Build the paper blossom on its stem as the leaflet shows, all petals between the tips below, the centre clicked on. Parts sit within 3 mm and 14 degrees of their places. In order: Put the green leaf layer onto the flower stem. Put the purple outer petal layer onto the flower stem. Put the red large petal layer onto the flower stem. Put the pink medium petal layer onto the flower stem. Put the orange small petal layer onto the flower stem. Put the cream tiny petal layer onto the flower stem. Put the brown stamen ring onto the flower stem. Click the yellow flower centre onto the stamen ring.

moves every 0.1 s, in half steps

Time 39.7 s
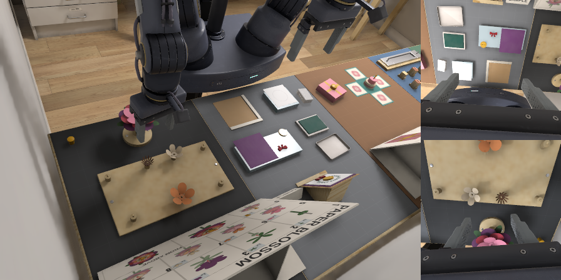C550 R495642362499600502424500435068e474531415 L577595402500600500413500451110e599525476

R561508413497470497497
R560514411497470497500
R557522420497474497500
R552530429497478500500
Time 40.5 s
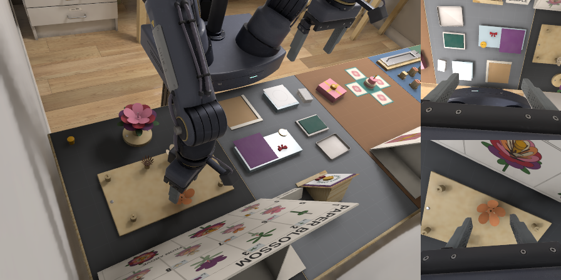C550 R513654335500600501447500415065e482547389 L577595402500600500413500451110e599525477

R500516500
hold
hold
hold
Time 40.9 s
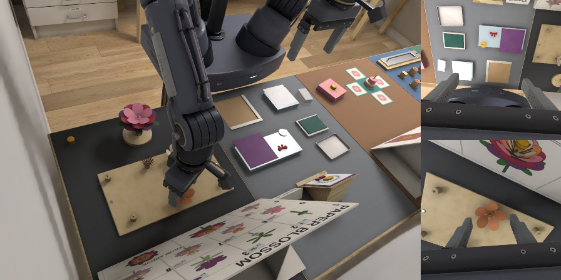C550 R513656335500600500447500415065e483548388 L577595402500600500413500451110e599525477

hold
R501502501
R501506501
R500510503
R500514503
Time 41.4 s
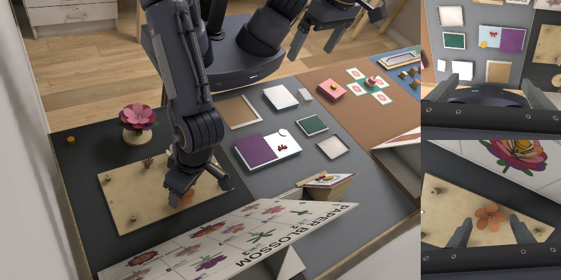C550 R514657335500600500447500415065e483549387 L577595402500600500413500451110e599525476

R500514503
R500510503
hold
hold
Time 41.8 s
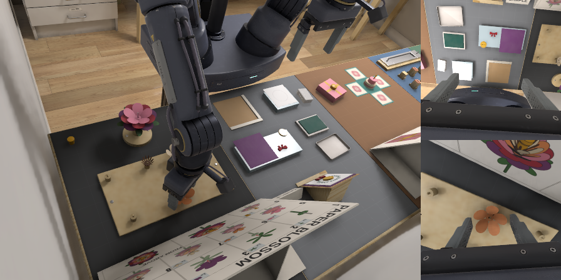C550 R513660335500600500447500415065e483550386 L577595402500600500413500451110e599525476

R501498501500500500497
R501498501500500500496
hold
hold
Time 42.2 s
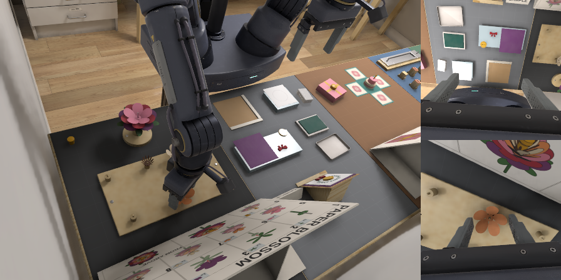C550 R514660335500600500447500415061e483550386 L577595402500600500413500451110e599525477

R500498503500500500497
hold
R500498503500500500497
hold
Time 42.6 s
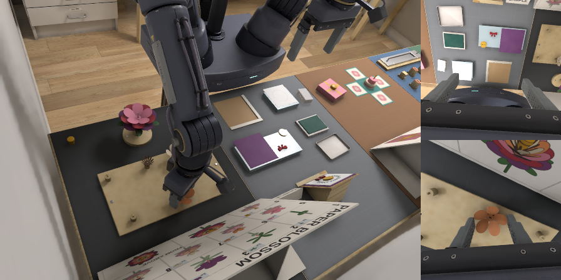C550 R514660335500600500447500415056e483550386 L577595402500600500413500451110e599525477

R500498503499500501497
hold
R501496501
R501488501
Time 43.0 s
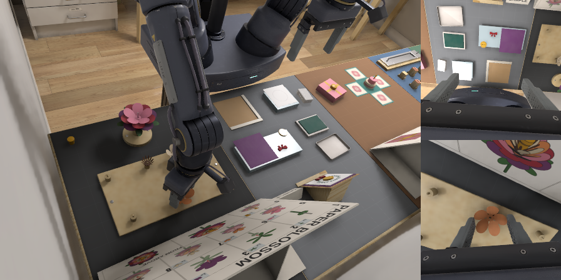C550 R514660335500600500447500415055e483550386 L577595402500600500413500451110e599525476

R500478503
R499460504500502500500
R496446507500504500500
R487432521500510500500
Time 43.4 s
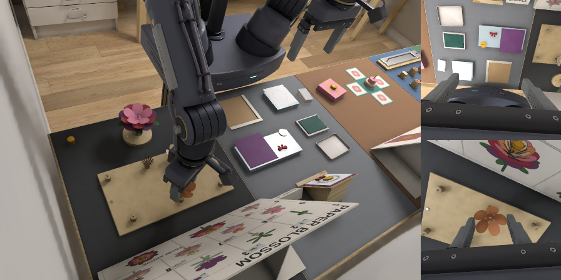C550 R513651336500600500446500416055e482546390 L577595402500600500413500451110e599525476

R473430543500516500500
R457438566500522500500
R444456581500526500500
R439472590500528500500
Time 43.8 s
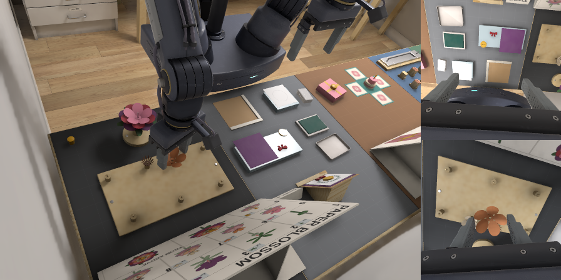C550 R503640349500600499432499426055e477536405 L577595402500600500413500451110e599525476

R436482593500530500500
R435490595503530500500
R435494595503528500500
R439498590500524500500
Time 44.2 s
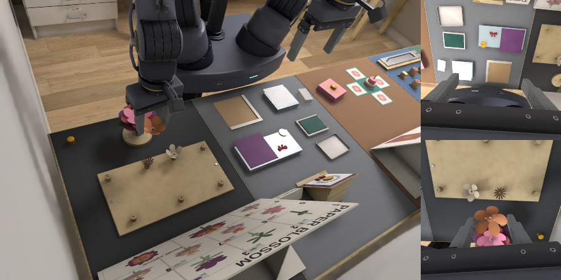C550 R490638368500600500419500442055e472529423 L577595402500600500413500451110e599525476

R446500583500520500500
R453502571501516501500
R465504555501510501500
R478510534501506501500
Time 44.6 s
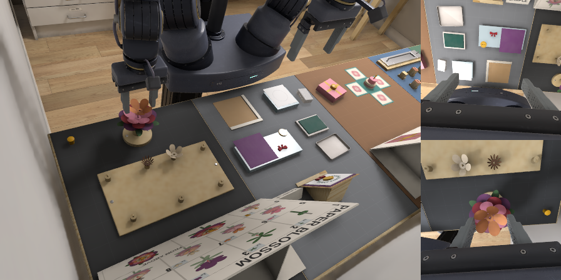C550 R481639380500600500413500450055e471526437 L577595402500600500413500451110e599526476

R490514518
hold
hold
hold
R501502501
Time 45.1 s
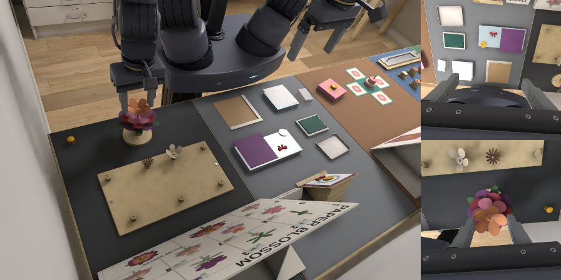C550 R480641382500600500413500451055e471526437 L577595402500600500413500451110e599526476

R500504500501500499500
R499506501
R500504503
R502504504
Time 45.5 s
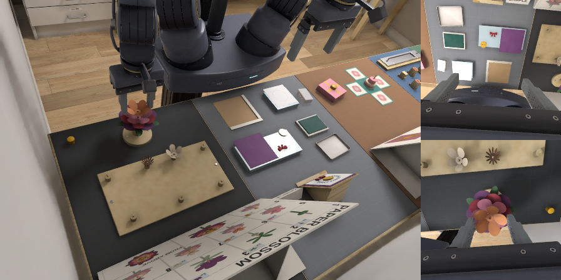C550 R480642382500600501413501451055e471526435 L577595402500600500413500451110e599526476

R501504501
R501508501
R500508503
R500510503
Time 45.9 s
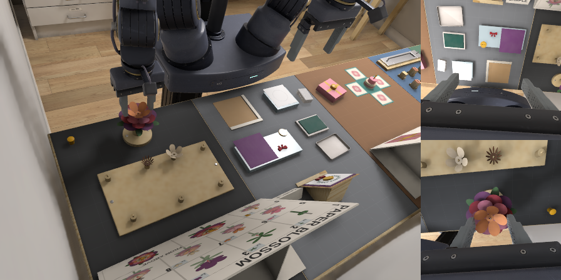C550 R480644382500600501413501451055e471527433 L577595402500600500413500451110e599526476

R499510501
R500508503
R500506503
hold
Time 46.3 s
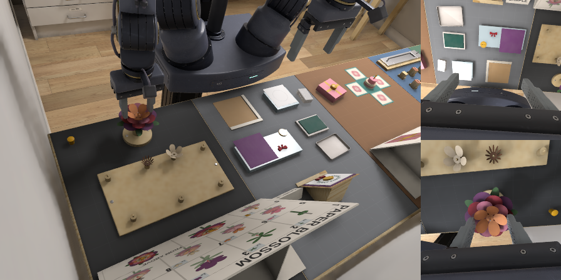C550 R480646382500600501413501451055e471527431 L577595402500600500413500451110e599525476

hold
hold
R500498503500500500509
hold
hold
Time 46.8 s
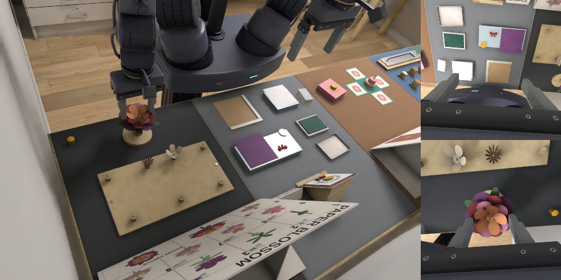C550 R480646382500600501413501451061e471527431 L577595402500600500413500451110e599526476

hold
R501494501
R501488501
R508480497499500499497
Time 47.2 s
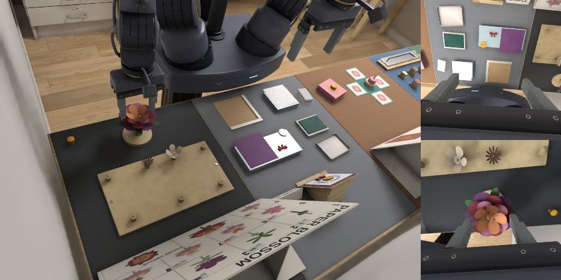C550 R480645382500600501413501451064e471527432 L577595402500600500413500451110e599526476

R523478489500496500500
R542482476500492500500
R562490466500486500500
R575498457500482500497
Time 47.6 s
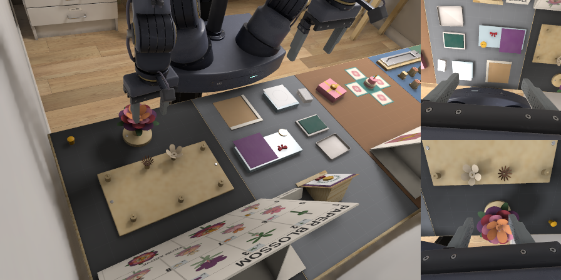C550 R490642376500600501417501445058e471527429 L577595402500600500413500451110e599525476

R583502451499478501500
R578516454497476500497
R564538463499478499500
R544554477499482499497
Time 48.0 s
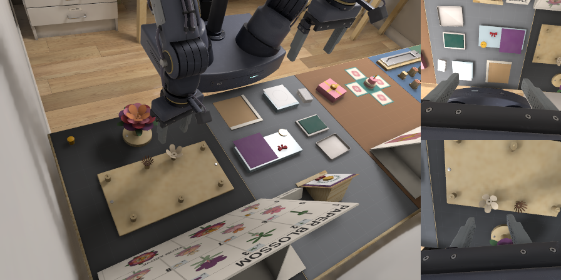C550 R505647367500600501427500432052e475531414 L577595402500600500413500451110e599525476

R525556487499488499500
R508544497499494499500e505520459
R501528501e500514473
R500516503e499508486
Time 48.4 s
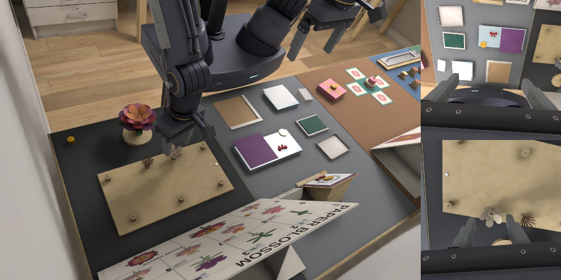C550 R507656366500600500429500429052e477536405 L577595402500600500413500451110e599525476

hold
R500500503
hold
hold
R500502503499498501500
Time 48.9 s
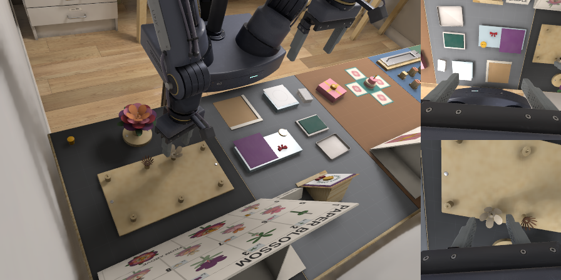C550 R507656366500600500429500429052e477536404 L577595402500600500413500451110e599525476

R500506503
R500512503
R499516501
R500514503
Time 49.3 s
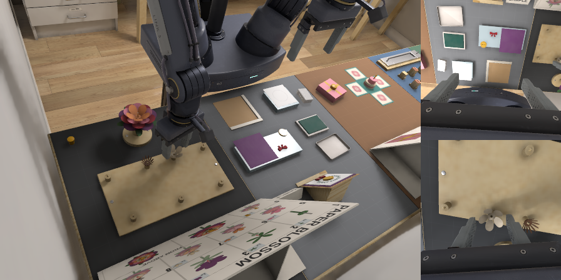C550 R507659366500600500430500428052e478537402 L577595402500600500413500451110e599525476

R500508503
R501504501
hold
hold
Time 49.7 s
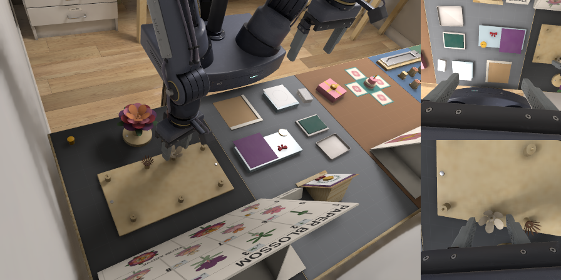C550 R507660366500600500430500429052e478538401 L577595402500600500413500451110e599525476

R500498503500500500497
R500498503500500500496
hold
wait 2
R499498501500500500497
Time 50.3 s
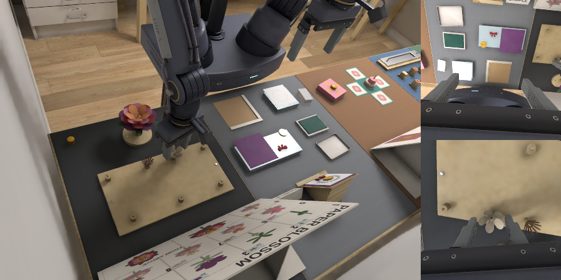C550 R507660366500600500430500429045e478538401 L577595402500600500413500451110e599525476

hold
R500498503500500500497
hold
R501498501500500500497
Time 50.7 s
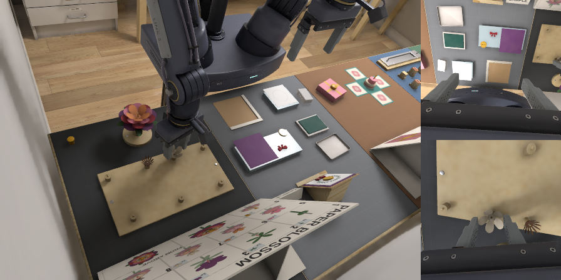C550 R507660366500600500430500429043e478538401 L577595402500600500413500451110e599525476

hold
hold
R500498503
R500492503
R500482503
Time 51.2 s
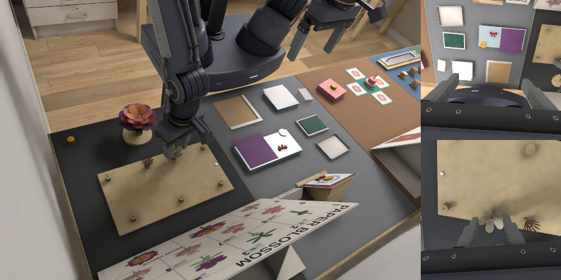C550 R507659366500600500430500429042e478538401 L577595402500600500413500451110e599525476

R500468503
R500456503500502500500
R496442504500506500500
R491430508500510500500
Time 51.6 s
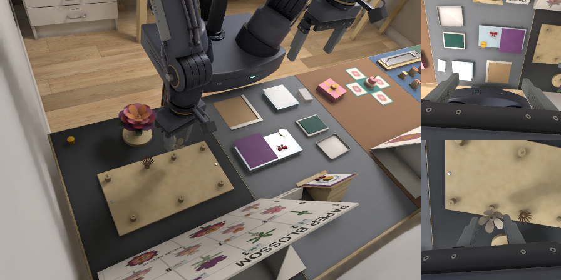C550 R506650366500600500428500431042e476534408 L577595402500600500413500451110e599525476

R473426519500516500500
R455432533500520500500
R436458545500522500500
R424482550500522500500
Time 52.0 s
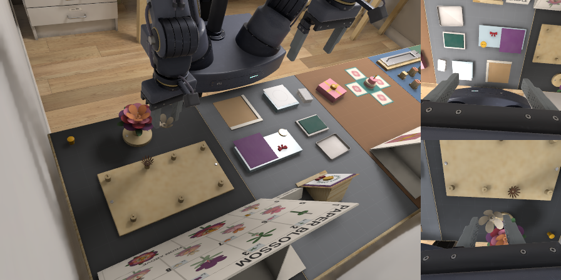C550 R496638373500600500419500442042e472528425 L577595402500600500413500451110e599525476

R422498552500518500500
R432500547500514500500
R446502537500512500500
R459506528501508501500
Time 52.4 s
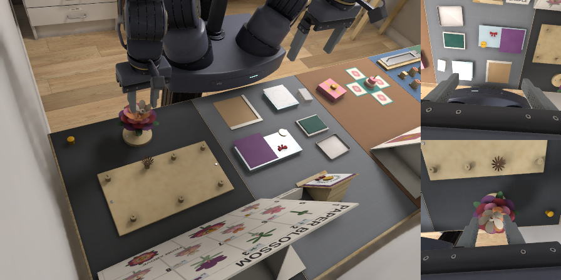C550 R483639381501600500413500450042e471526437 L577595402500600500413500451110e599525476

R477512517
R491514508
R499508504
hold
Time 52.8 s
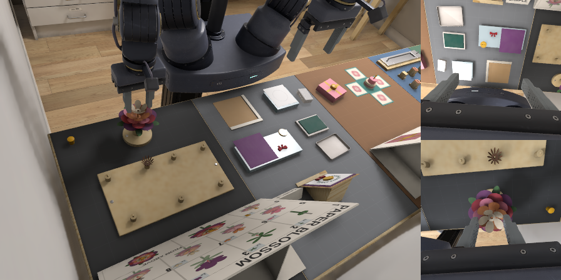C550 R481641383500600500413500450042e471526436 L577595402500600500413500451110e599525476

hold
hold
R501500501
R500504503501500501500
R500506503503500500500
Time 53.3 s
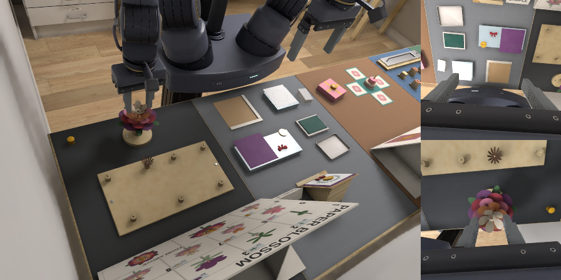C550 R481642383500600501413500450042e471526436 L577595402500600500413500451110e599525476

R499504501
R500504503
R500506503
R500508503
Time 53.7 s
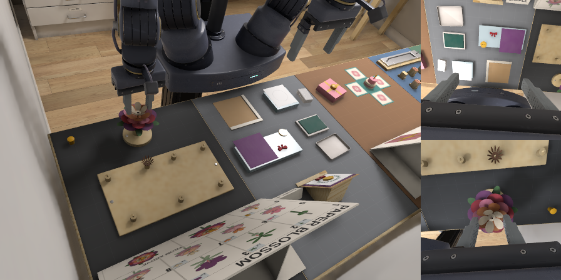C550 R481643383500600502413501450042e471527434 L577595402500600500413500451110e599525476

R500508503
R500506503
R500506503
hold
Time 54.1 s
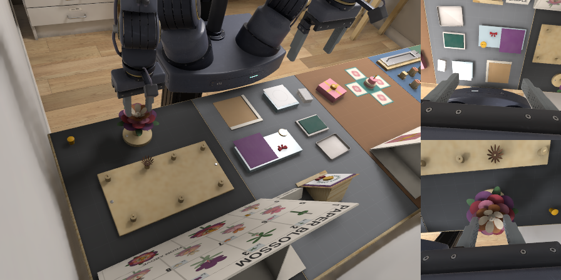C550 R481645383500600502413501450042e471527432 L577595402500600500413500451110e599525476

hold
hold
R500498503500500500509
hold
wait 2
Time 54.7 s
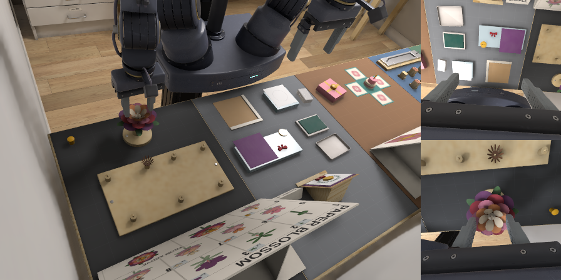C550 R481645383500600502413501450051e471527432 L577595402500600500413500451110e599525476

R501494501
R501488501
R504484493499500501497
R510484477499498501500
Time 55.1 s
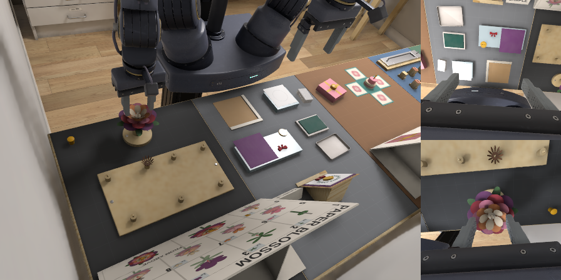C550 R481643382500600502413501451051e471527433 L577595402500600500413500451110e599525476

R517488456500494500500
R525494439499490499500
R529498425499486499497
R533502414497482500500
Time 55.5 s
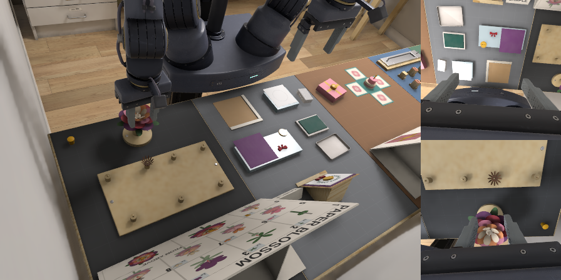C550 R485642370500600501416501445045e471529424 L577595402500600500413500451110e599525476

R531518420497480500497
R522544445497482500500
R511558470499486499500
R505556488499492499500
